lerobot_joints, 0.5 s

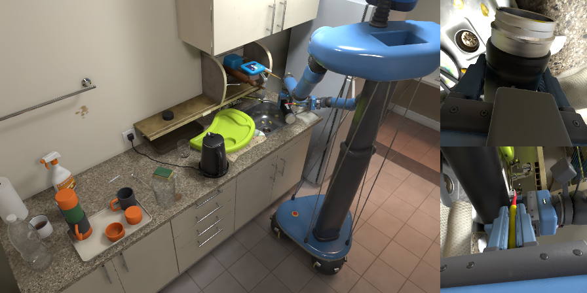R joints -10 13 52 96 -63 -26, 525 64 952, 28 95 -11, 3 10 99, 11. L joints -9 28 55 0 -83 3, 590 131 894, 0 0 -100, -11 -99 0, 74. Torso joints 830. Base. Camera -1227 977 2167, 75 -15 -65, -20 -98 0
{"right_j1.pos": -10.0, "right_j2.pos": 12.7, "right_j3.pos": 51.6, "right_j4.pos": 96.1, "right_j5.pos": -63.5, "right_j6.pos": -25.8, "right_grip.pos": 12, "left_j1.pos": -9.4, "left_j2.pos": 28.3, "left_j3.pos": 55.1, "left_j4.pos": 0.1, "left_j5.pos": -83.4, "left_j6.pos": 3.1, "left_grip.pos": 78, "t1.pos": 830.2, "forward.pos": 0.0, "left.pos": 0.0, "turn_left.pos": 0.0}

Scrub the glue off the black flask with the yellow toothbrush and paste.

{"right_j1.pos": -11.2, "right_j2.pos": 8.1, "right_j3.pos": 57.8, "right_j4.pos": 94.9, "right_j5.pos": -61.9, "right_j6.pos": -23.4, "right_grip.pos": 1, "left_j1.pos": -9.3, "left_j2.pos": 29.0, "left_j3.pos": 53.4, "left_j4.pos": 0.2, "left_j5.pos": -82.6, "left_j6.pos": 2.8, "left_grip.pos": 68, "t1.pos": 830.0, "forward.pos": -0.4, "left.pos": 0.0, "turn_left.pos": 0.0}
